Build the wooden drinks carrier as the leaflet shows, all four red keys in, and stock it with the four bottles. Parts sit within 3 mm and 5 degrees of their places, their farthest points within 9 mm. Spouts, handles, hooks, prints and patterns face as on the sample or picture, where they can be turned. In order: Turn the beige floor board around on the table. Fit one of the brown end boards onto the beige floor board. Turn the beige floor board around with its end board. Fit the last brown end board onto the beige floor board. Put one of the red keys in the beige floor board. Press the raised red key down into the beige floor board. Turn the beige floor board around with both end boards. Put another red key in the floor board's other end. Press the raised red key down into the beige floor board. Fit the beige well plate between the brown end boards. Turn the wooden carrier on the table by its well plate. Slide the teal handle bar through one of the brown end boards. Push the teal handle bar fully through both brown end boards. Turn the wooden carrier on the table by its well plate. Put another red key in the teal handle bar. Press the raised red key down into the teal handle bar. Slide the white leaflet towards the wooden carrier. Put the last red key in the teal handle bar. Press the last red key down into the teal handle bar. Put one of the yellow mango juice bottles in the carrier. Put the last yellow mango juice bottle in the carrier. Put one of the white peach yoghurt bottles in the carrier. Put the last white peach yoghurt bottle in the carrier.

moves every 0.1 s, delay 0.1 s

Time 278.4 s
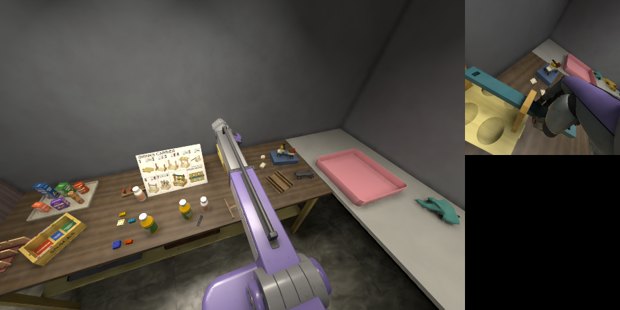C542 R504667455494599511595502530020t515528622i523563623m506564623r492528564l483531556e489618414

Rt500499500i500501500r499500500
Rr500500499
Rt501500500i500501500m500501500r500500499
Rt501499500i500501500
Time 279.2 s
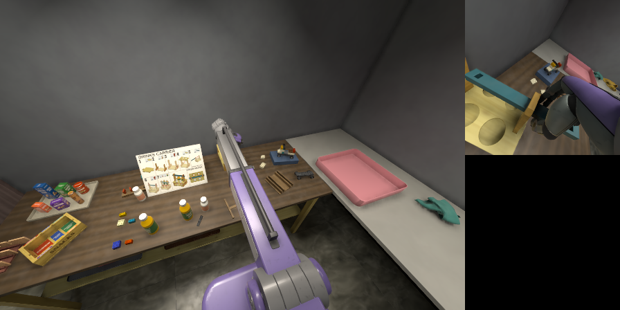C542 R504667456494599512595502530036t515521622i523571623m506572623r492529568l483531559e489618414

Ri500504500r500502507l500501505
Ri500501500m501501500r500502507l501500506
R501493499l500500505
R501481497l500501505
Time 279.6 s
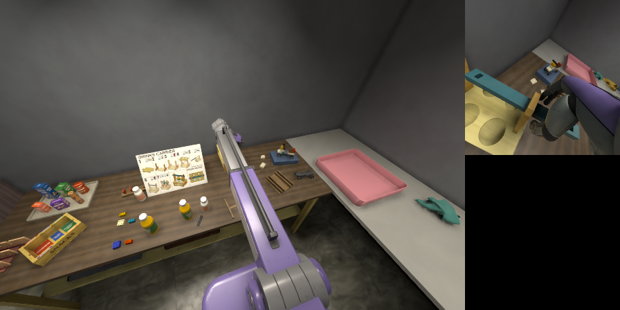C542 R504667455494599512595502530043t515518622i523577623m506576623r492531576l483531566e489618414

R502468497l500501502
R502457497l500501502
R501456498
R501463499
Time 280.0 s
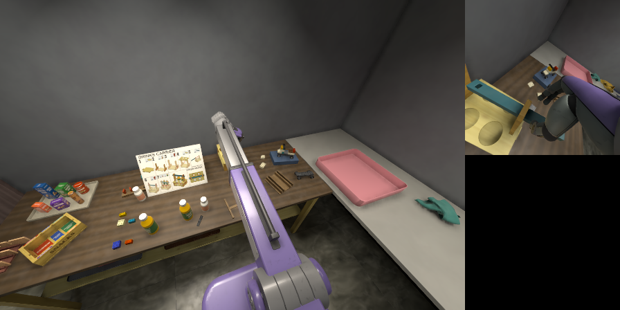C542 R504654455494599512595502530043t515518622i523577623m507576623r492532578l482532570e489609413

R501476499
R501488499
hold
hold
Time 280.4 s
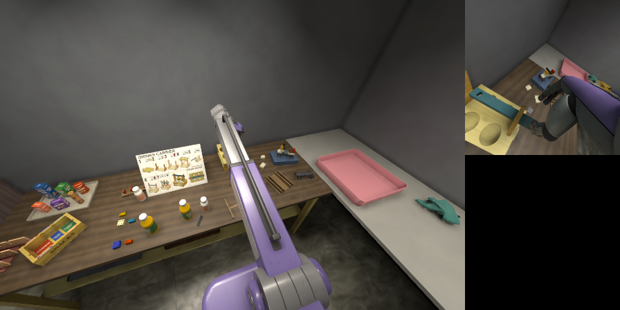C542 R504646455494599512595502530043t515518622i523577623m507576623r492532578l482532570e489600413

hold
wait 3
B504500500
B515500500
B529499500
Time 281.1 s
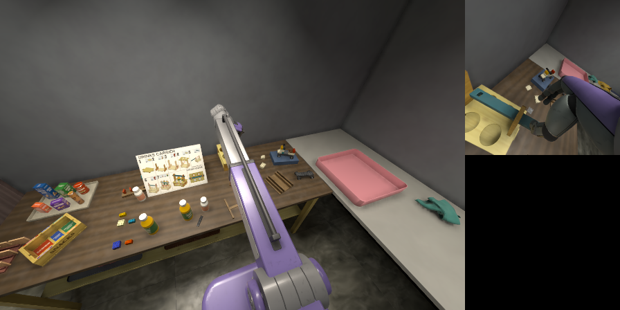C542 R504646455494599512595502530043t515518622i523577623m507576623r492532578l482532570e489600413

B539499500
B540499500
B535499500
B523499500
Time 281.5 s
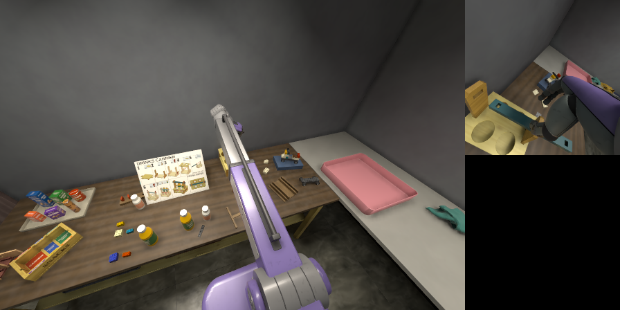C542 R501643460494599512595502530043t515518622i523577623m507576623r492532578l482532570e487596416

hold
R502497497
hold
hold
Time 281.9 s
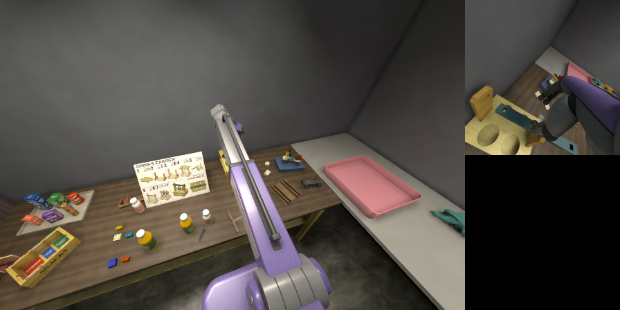C542 R506643458494599512595502530043t515518622i523577623m507576623r492532578l482532570e490596416

hold
hold
hold
R499507503502500500500t500501500i500499500
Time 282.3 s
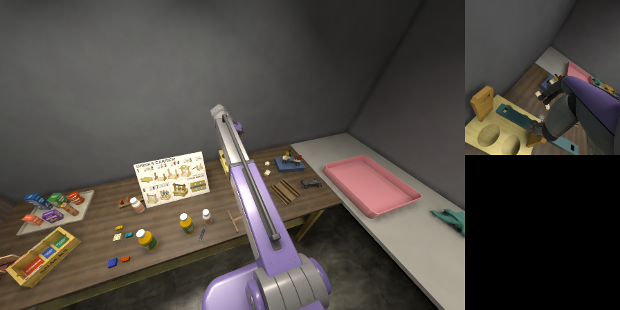C543 R505647456495599512596502529043t515518622i523577623m507576623r492532578l482532570e489600414

R497517508504500500500
R495527510505501500500
R496532510505501500500
R497529508504500500500
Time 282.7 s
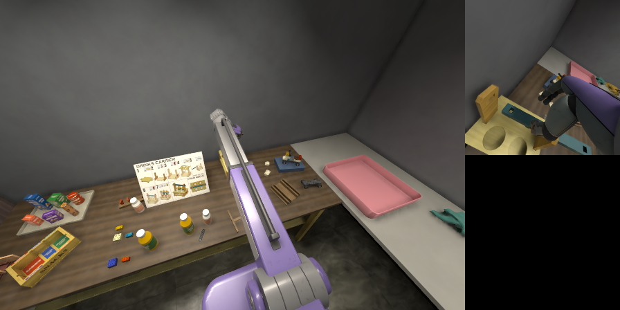C543 R503654459495598517596500528042t515519622i523576623m507576623r492532578l482532570e488606415

R499522506
R500511502501500500500
hold
hold
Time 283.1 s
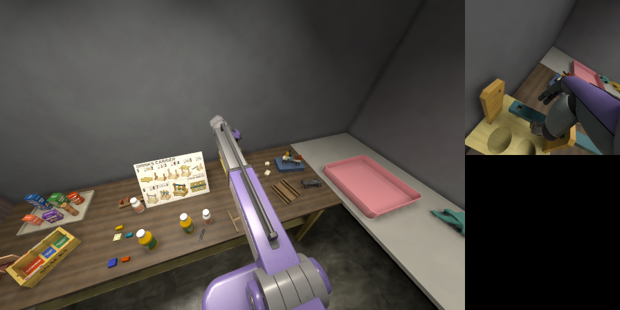C543 R503662462495598519596499528042t515519622i523576623m507576623r492532578l482532570e487615417

hold
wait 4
R500509499
R500518498t500502500i500498500m500499500
R500521499t500505500i500495500m500495500
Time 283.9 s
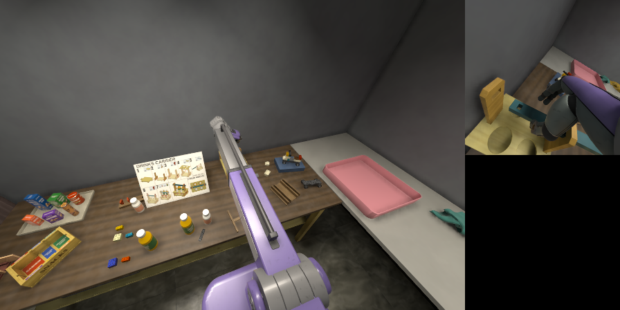C542 R503664462495598519596499528042t515519622i523576623m507576623r492532578l482532570e487616417

R501517500i500494500
R501509501t500504500m500495500
Rt500506499i500496500
Rt500501500i501500500m500499500
